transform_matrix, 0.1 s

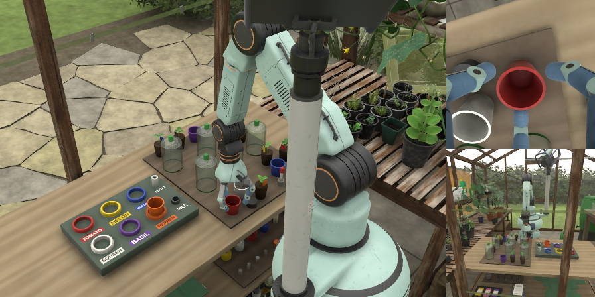R 344 -10 53, -14 4 -99, 70 71 -7, 61, tips 0 -38 146, 33 19 146, -33 20 146. Base. Camera -423 753 1076, 58 -55 -60, -68 -73 1
matrix: -0.696 0.704 -0.139 0.344 0.706 0.707 0.039 -0.010 0.126 -0.071 -0.989 0.053; gripper: 0.061; thumb: 0.000 -0.038 0.146; index: 0.033 0.019 0.146; middle: -0.033 0.020 0.146
base: 0.000 0.000 0.000

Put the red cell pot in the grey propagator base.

matrix: -0.697 0.704 -0.137 0.344 0.706 0.707 0.039 -0.010 0.125 -0.070 -0.990 0.050
